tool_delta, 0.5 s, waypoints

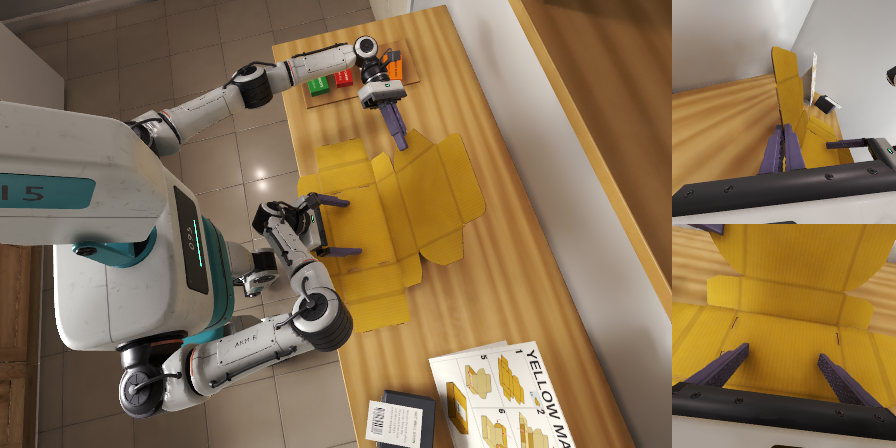R -36 972 319, 67 73 15, 22 0 -98, 128. L 109 869 503, 37 31 -88, -67 -56 -48, 5. Base. Camera 1852, -7 94 32, 100 8 0

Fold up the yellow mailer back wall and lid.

R493499507502497498500 L494540493489478537501
